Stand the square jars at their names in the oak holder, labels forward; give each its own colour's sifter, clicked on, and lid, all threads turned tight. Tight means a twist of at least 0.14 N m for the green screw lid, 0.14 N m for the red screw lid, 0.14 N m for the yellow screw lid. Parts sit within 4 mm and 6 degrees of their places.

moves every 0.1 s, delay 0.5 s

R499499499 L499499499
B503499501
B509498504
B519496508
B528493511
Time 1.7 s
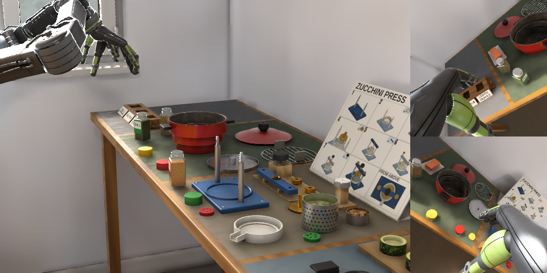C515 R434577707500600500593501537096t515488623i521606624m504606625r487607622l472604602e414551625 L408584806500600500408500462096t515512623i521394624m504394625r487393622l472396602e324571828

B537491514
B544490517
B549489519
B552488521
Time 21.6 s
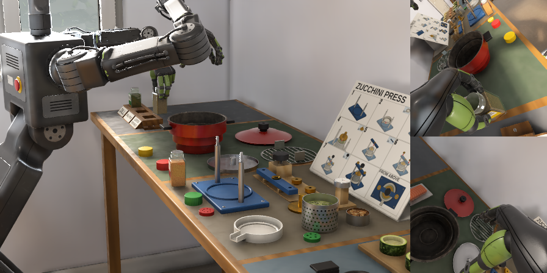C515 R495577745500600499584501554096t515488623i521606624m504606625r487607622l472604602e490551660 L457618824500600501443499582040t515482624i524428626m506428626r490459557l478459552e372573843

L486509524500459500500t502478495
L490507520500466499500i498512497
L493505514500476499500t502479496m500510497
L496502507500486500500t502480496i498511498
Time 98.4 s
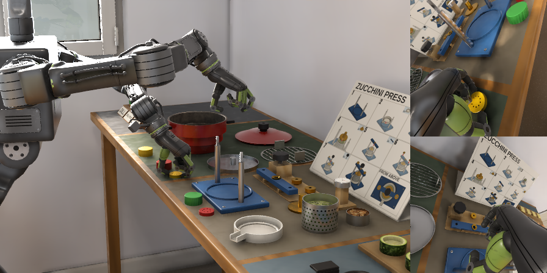C515 R519604682500600500600500495030t516516607i516578607m507543574r490540566l479539560e470557610 L477655695499600500407499538021t517479606i517429607m506457574r490460566l479461560e433595777

R493502482500505500500 L499498500m500500497
R488506467500510500500 L499495500r500499498
R485509454500513500500 L499490500l500499499
R482510447500515500500 L499480503
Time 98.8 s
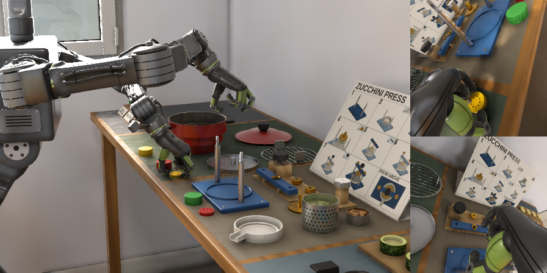C515 R519604682500600500600500495030t516516607i516578607m507543574r490540566l479539560e470557610 L477655694499600500407499538021t517478606i517428607m506456572r490460564l479461558e433595777

R481511444500516500500 L498471509500501500500e498480510
R481511444500517500500 L498463521e491471520
R481513445500516501500 L498459533500501500500
R482519450500515501500 L498460542500501500500
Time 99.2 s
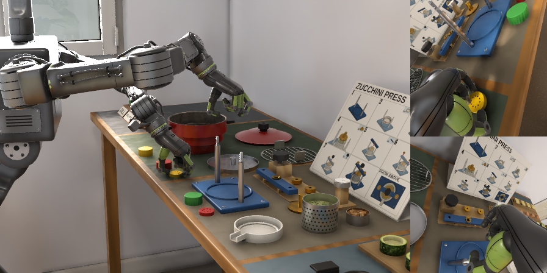C515 R515606673500600500599500485030t516516607i516578607m507543574r490540566l479539560e469558604 L477654695499600500407499538020t517478606i517428607m506456569r490459561l479461555e433595777

R484526455499514500500 L497464547500502500500
R488537463499511500500 L497469551t500498500i501503499m500500499r500500499
R490547471500508501500 L496473554500502500500
R492551477500507501500 L494477555500502501500
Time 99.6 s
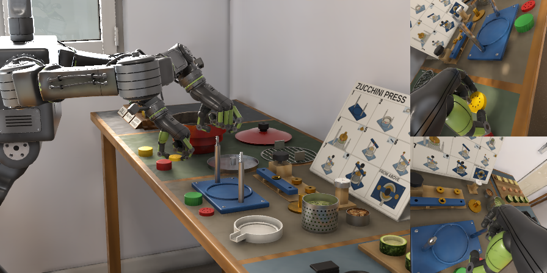C515 R508611649501600501593500462030t516516607i516578607m507543574r490540566l479539560e464560587 L476641701500600500408500539020t517478606i517428607m506457569r490459561l478460555e431587782

R493548481500506500500 L492479556500502501500
R495536486500504500500 L490483557500502500500i500502500
R496522491500503500500 L488487557500502500500
R498509496 L486493557500502500500
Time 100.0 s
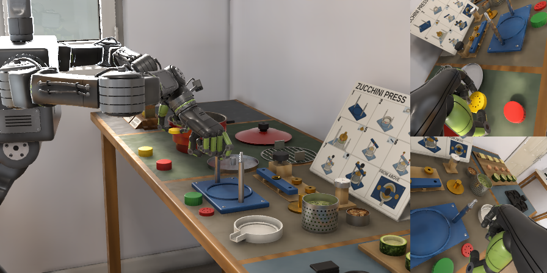C515 R502624631500600500584500446030t516516607i516578607m507543574r490540566l479539560e457566573 L475626722500600500409500541020t517478606i517428607m506456568r490459561l478460555e416576796

L484497557500502500500
R499500500 L481500557500502500500
L479501556500503500500
L477503555
